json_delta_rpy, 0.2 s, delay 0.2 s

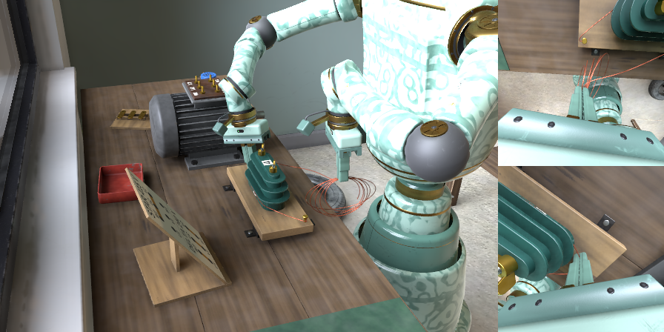R 440 -94 50, -13 21 -97, 70 -67 -24, 0. L 313 144 143, -8 2 -100, -18 -98 -1, 1. Base. Camera 788 1015 716, -25 -83 -49, -96 29 0

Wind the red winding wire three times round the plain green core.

{"left": {"position": {"x": -1.0, "y": 7.1, "z": 10.2}, "rotation": {"roll": 2.3, "pitch": -0.3, "yaw": 1.1}, "grip": 0.00}, "base": {"forward": -0.1, "left": 0.2, "turn_left": 0.0}}
